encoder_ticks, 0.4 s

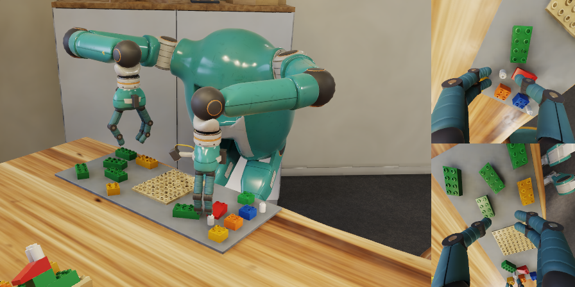R joints 124 55 -77 101 101 -91 -79, 504 -81 117, 0 -1 -100, -89 46 0, 39, tips 0 -29 145, 12 27 147, -12 27 147. L joints 114 60 -77 71 -85 89 -124, 636 235 63, 0 0 -100, -94 -33 0, 39, tips 0 29 145, 12 -28 146, -12 -28 146. Torso joints 327. Base. Camera 1433 666 552, -83 -43 -36, -47 88 3
3459,2679,1176,3201,3192,1013,1151,39,0,-29,145,12,27,147,-12,27,147,3348,2729,1176,2859,1078,3060,641,39,0,29,145,12,-28,146,-12,-28,146,327,0,0,2048

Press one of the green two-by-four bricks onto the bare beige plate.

3412,2672,1146,3153,3149,1055,978,42,0,-30,146,12,28,147,-12,28,147,3342,2727,1175,2858,1077,3056,641,41,0,29,145,12,-29,146,-12,-29,146,331,0,0,2048
